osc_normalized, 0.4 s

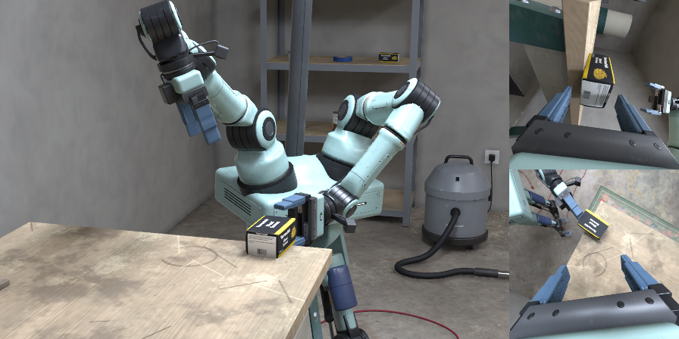R 350 -487 250, 7 32 -94, 99 -11 4, 94. L 338 -302 25, 37 -93 0, 0 0 100, 80. Camera 1629 -1081 535, -85 47 -25, 49 87 -1

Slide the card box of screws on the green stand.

[0.000, 0.000, 0.000, 0.000, 0.000, 0.000, -1.00, -0.090, 0.039, 0.134, 0.000, 0.000, 0.000, -0.70]
